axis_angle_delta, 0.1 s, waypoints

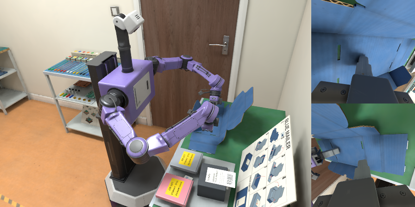R 525 -67 885, -4 53 -85, 5 -84 -53, 0. L 502 151 796, 4 -54 -84, 5 -84 54, 0. Base. Camera 674 -981 1641, -36 75 -55, 92 39 -7

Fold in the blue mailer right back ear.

right position: 11.0 -1.3 -1.3; rotation: 1.00 0.02 -0.01 13.2
left position: 0.0 0.1 -0.8; rotation: 0.86 0.48 0.17 0.5
base: 0.0 0.0 -0.1
